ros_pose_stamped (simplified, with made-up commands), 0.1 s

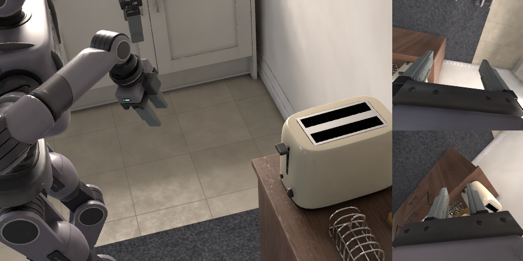R 333 -316 315, 33 11 -94, 49 83 27, 38. L 335 -68 386, 0 0 -100, 0 100 0, 94. Camera 233 -1410 1185, 12 75 -65, 97 -23 -9
right_pose: {position: {x: 0.3330, y: -0.3164, z: 0.3148}, orientation: {x: 0.277, y: 0.945, z: 0.099, w: 0.145}}
right_gripper: {position: 0.0379}
left_pose: {position: {x: 0.3346, y: -0.0675, z: 0.3864}, orientation: {x: 0.000, y: 1.000, z: 0.000, w: 0.000}}
left_gripper: {position: 0.0940}

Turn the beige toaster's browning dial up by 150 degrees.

right_pose: {position: {x: 0.3571, y: -0.3159, z: 0.2913}, orientation: {x: 0.334, y: 0.915, z: 0.152, w: 0.166}}
left_pose: {position: {x: 0.3347, y: -0.0678, z: 0.3863}, orientation: {x: 0.000, y: 1.000, z: 0.000, w: 0.000}}
